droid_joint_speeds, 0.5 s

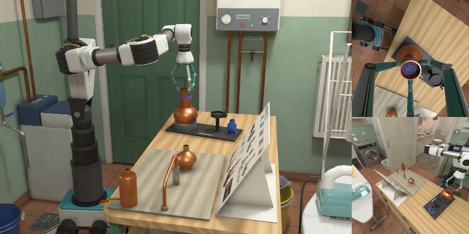R joints 103 26 -87 109 99 -94 94, 541 -1 1018, 2 1 -100, 98 -19 2, 51, tips 0 -32 199, 28 16 199, -27 16 199. Torso joints 325. Base. Camera 624 -1845 1522, -7 94 -33, 100 7 -1

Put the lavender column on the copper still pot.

[-0.01, 0.00, -0.01, 0.00, -0.01, 0.01, 0.00, 0.79, 0.000, 0.000, 0.000, -0.002, 0.002, 0.000, 0.000, 0.000, 0.000, 0.000, 0.000, 0.000, 0.000]
